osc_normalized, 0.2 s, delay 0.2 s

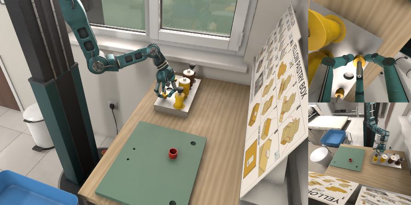R 387 227 69, -1 0 -100, -100 -4 1, 33, tips 0 -26 152, 21 12 152, -22 13 152. Base. Camera 793 -719 810, -35 71 -61, 90 44 -1

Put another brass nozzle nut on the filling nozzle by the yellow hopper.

[0.003, 0.003, 0.002, 0.000, 0.006, 0.072, 0.56, 0.000, 0.000, 0.000, 0.000, 0.000, 0.000, 0.000, 0.000, 0.000, 0.000, 0.000, 0.000]
